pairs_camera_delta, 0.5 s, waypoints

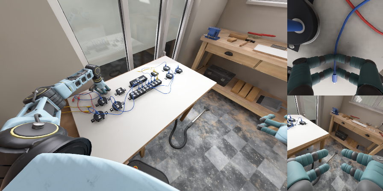R 532 92 389, 36 -42 83, 92 3 -38, 25, tips 19 -21 109, 19 21 109, -19 21 109, -19 -21 109. L -323 -21 779, 0 64 77, -91 -32 26, 0, tips 18 7 109, 19 -7 109, -19 -11 108, -19 10 109. Base. Head 22 50. Camera 590, 0 -65 -76

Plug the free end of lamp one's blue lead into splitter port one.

R: position x=-1 y=-1 z=+0 rotation rx=-0.1 ry=+0.1 rz=+0.0 thumb thumb_x=+0 thumb_y=+0 thumb_z=+0 index index_x=+0 index_y=+0 index_z=+0 middle middle_x=+0 middle_y=+0 middle_z=+0 ring ring_x=+0 ring_y=+0 ring_z=+0 | L: position x=+0 y=+4 z=+4 rotation rx=-0.1 ry=+0.1 rz=+0.0 thumb thumb_x=+0 thumb_y=-12 thumb_z=-11 index index_x=+0 index_y=+18 index_z=-17 middle middle_x=+0 middle_y=+19 middle_z=-16 ring ring_x=+0 ring_y=-20 ring_z=-17 | base forward=+0 left=+0 turn_left=+0.0
